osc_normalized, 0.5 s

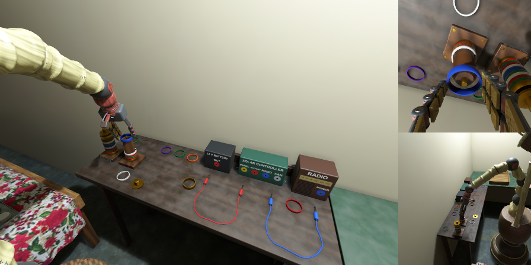R 465 448 171, 25 24 -94, -70 72 0, 58. Camera 197 -313 630, 60 60 -53, 70 -71 -1

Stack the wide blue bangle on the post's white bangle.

[0.000, 0.004, -0.373, 0.000, 0.000, 0.000, 0.16]
